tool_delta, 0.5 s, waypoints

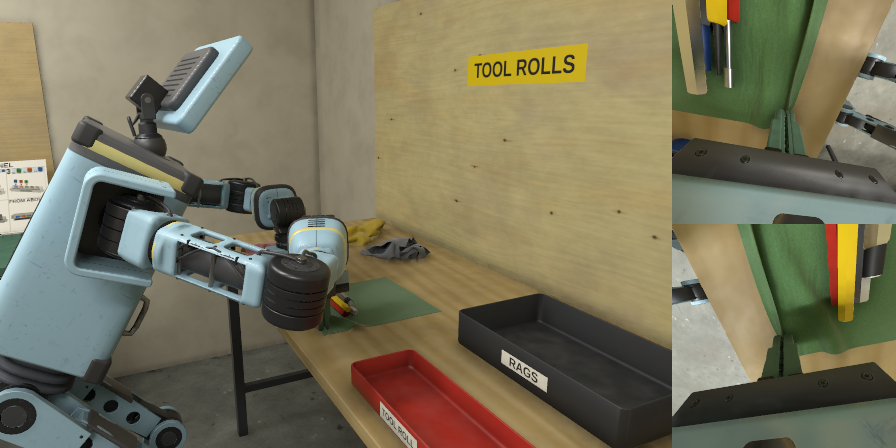R -41 488 1083, 1 100 1, 92 -1 39, 2. L -125 488 1281, 0 100 -1, -93 0 -37, 2. Base. Camera 501, -1 24 97, 100 2 0

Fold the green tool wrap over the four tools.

R499503482500500500498 L498495482500499500498 B500500500
